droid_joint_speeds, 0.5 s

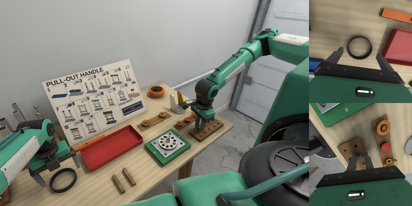R joints 84 39 -112 121 71 -71 11, 438 -138 29, 1 0 -100, 97 -25 1, 25. L joints 80 62 -98 89 86 -72 26, 595 445 47, 0 -1 -100, -4 -100 1, 106. Torso joints 609. Base. Camera 103 403 598, 64 -51 -58, -64 -77 -2

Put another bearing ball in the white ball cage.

[0.02, 0.00, 0.01, 0.02, 0.03, -0.02, 0.01, 1.00, 0.00, 0.00, 0.00, 0.00, 0.00, 0.00, 0.00, 0.04, 0.000, 0.000, 0.000, 0.000]
